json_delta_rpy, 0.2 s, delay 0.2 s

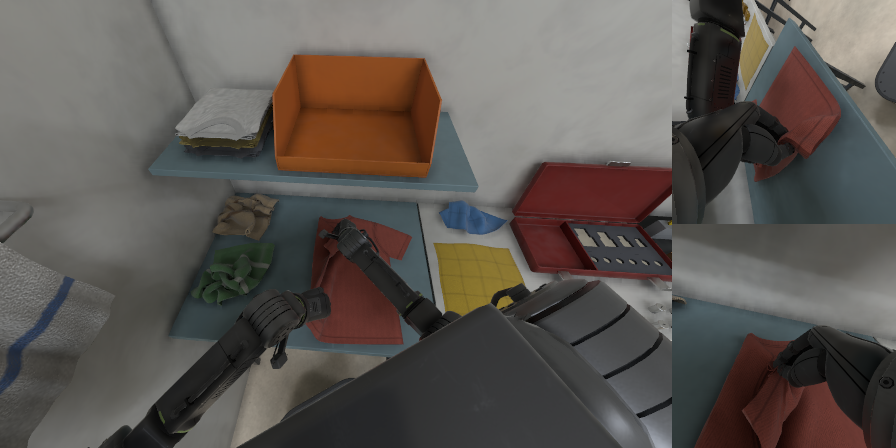R 551 -240 815, 39 27 -88, 68 -73 8, 0, tips 11 44 101, 19 47 106, 3 50 106, -11 41 103, -23 43 92. L 331 -68 887, 44 9 -89, 19 96 19, 0, tips 14 -37 103, 18 -50 106, 4 -49 104, -10 -44 102, -23 -46 92. Base. Head -26 52. Camera 121 -34 1475, 56 -27 -78, -43 -90 0

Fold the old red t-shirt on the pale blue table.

{"left": {"position": {"x": -6.8, "y": -9.9, "z": -2.7}, "rotation": {"roll": 1.5, "pitch": -1.1, "yaw": -0.5}}}
